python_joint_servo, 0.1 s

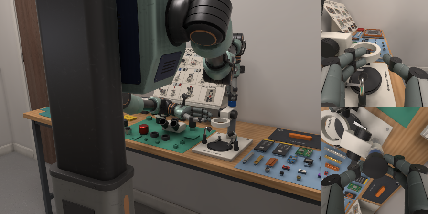R joints 54 -11 54 -7 -108 -19, 654 -140 210, 0 0 -100, 91 42 0, 30, tips 0 -24 145, 12 23 146, -12 24 146. L joints 29 -8 47 77 -90 -15, 520 -69 138, -12 -99 -11, -99 12 0, 30, tips 0 24 145, 12 -23 146, -12 -23 146. Torso joints 769. Base. Camera -623 -497 532, 84 47 -27, 48 -87 -3
right.servo_j([0.946, -0.186, 0.938, -0.118, -1.886, -0.324])
right.gripper.move(0.030)
right.move_thumb(0.000, -0.024, 0.145)
right.move_index(0.012, 0.023, 0.146)
right.move_middle(-0.012, 0.024, 0.146)
left.servo_j([0.500, -0.136, 0.814, 1.339, -1.569, -0.257])
left.gripper.move(0.030)
left.move_thumb(0.000, 0.024, 0.145)
left.move_index(0.012, -0.023, 0.146)
left.move_middle(-0.012, -0.023, 0.146)
torso.move(0.769)
base.move(0.000, 0.000, 0.000)

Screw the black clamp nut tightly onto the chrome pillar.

right.servo_j([0.950, -0.186, 0.933, -0.117, -1.887, 0.169])
right.gripper.move(0.015)
right.move_thumb(0.000, -0.008, 0.139)
right.move_index(0.012, 0.013, 0.143)
right.move_middle(-0.012, 0.011, 0.143)
left.servo_j([0.500, -0.136, 0.813, 1.339, -1.569, -0.257])
left.gripper.move(0.029)
left.move_index(0.012, -0.023, 0.147)
left.move_middle(-0.012, -0.023, 0.147)
